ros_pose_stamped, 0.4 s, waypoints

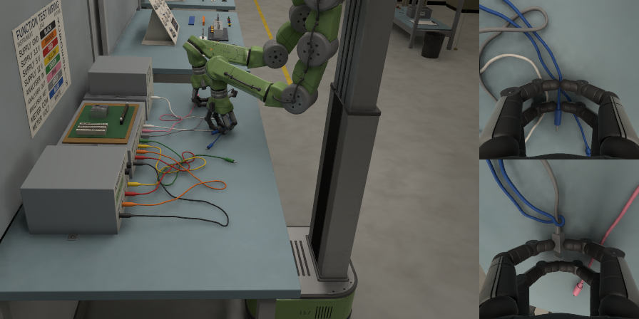R 406 -250 6, -21 -11 -97, 97 10 -22, 10, tips 19 -13 130, 18 13 131, -18 5 130, -18 -5 130. L 352 -12 0, -10 -10 -99, -72 70 0, 0, tips 19 8 132, 18 -7 132, -18 -11 130, -18 10 130. Base. Camera 411 1590 781, -7 -87 -49, -100 5 5
right_pose: {position: {x: 0.4058, y: -0.2501, z: 0.0056}, orientation: {x: -0.661, y: -0.740, z: 0.112, w: 0.040}}
right_gripper: {position: 0.0100}
right_thumb: {thumb_x: 0.0186, thumb_y: -0.0127, thumb_z: 0.1303}
right_index: {index_x: 0.0184, index_y: 0.0133, index_z: 0.1306}
right_middle: {middle_x: -0.0184, middle_y: 0.0050, middle_z: 0.1295}
right_ring: {ring_x: -0.0184, ring_y: -0.0049, ring_z: 0.1298}
left_pose: {position: {x: 0.3522, y: -0.0124, z: -0.0002}, orientation: {x: 0.388, y: -0.919, z: 0.030, w: 0.064}}
left_gripper: {position: 0.0000}
left_thumb: {thumb_x: 0.0186, thumb_y: 0.0080, thumb_z: 0.1319}
left_index: {index_x: 0.0184, index_y: -0.0066, index_z: 0.1324}
left_middle: {middle_x: -0.0184, middle_y: -0.0113, middle_z: 0.1301}
left_ring: {ring_x: -0.0184, ring_y: 0.0100, ring_z: 0.1300}
base: {forward: 0.0000, left: 0.0000, turn_left: 0.000}

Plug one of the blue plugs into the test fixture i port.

right_pose: {position: {x: 0.4050, y: -0.2495, z: 0.0019}, orientation: {x: -0.661, y: -0.741, z: 0.116, w: 0.037}}
right_gripper: {position: 0.0000}
right_thumb: {thumb_x: 0.0184, thumb_y: 0.0086, thumb_z: 0.1130}
right_index: {index_x: 0.0174, index_y: -0.0175, index_z: 0.1076}
right_middle: {middle_x: -0.0184, middle_y: -0.0231, middle_z: 0.1045}
right_ring: {ring_x: -0.0184, ring_y: 0.0239, ring_z: 0.1038}
left_pose: {position: {x: 0.3504, y: -0.0118, z: -0.0039}, orientation: {x: 0.388, y: -0.919, z: 0.028, w: 0.068}}
left_thumb: {thumb_x: 0.0186, thumb_y: -0.0113, thumb_z: 0.1157}
left_index: {index_x: 0.0184, index_y: 0.0219, index_z: 0.1062}
left_middle: {middle_x: -0.0184, middle_y: 0.0165, middle_z: 0.1092}
left_ring: {ring_x: -0.0184, ring_y: -0.0170, ring_z: 0.1091}
base: {forward: -0.0001, left: -0.0002, turn_left: 0.000}
